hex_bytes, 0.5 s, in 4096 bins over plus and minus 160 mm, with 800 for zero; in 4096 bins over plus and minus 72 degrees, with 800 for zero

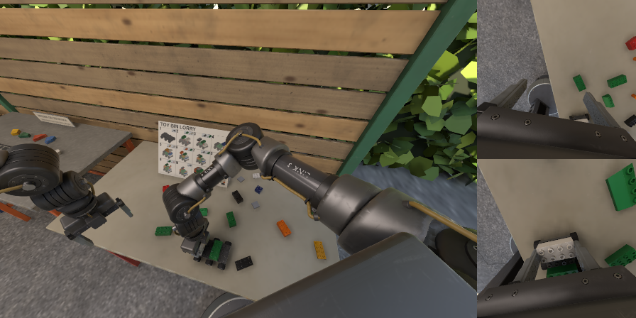R -146 660 211, 0 100 0, 26 0 96, 63. L -419 522 219, 0 100 0, 63 0 78, 110. Base. Camera 712, 0 70 72, 100 0 0

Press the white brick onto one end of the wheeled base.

7FF7F788F80080080087B800800800800800800000800800800
